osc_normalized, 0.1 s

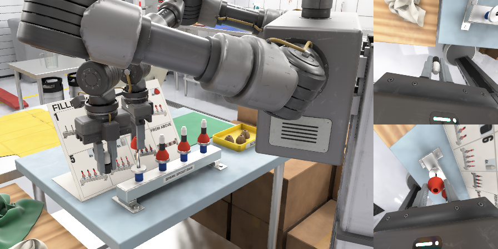R 481 57 178, 0 0 -100, 75 -66 0, 39. L 445 269 213, 0 0 -100, -54 -84 0, 17. Base. Camera -2 928 615, 34 -87 -36, -93 -36 0

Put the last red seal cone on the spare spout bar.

[0.000, 0.004, -0.015, 0.000, 0.000, 0.000, 0.54, 0.000, 0.000, 0.000, 0.000, 0.000, 0.000, 0.85, 0.000, 0.000, 0.000]
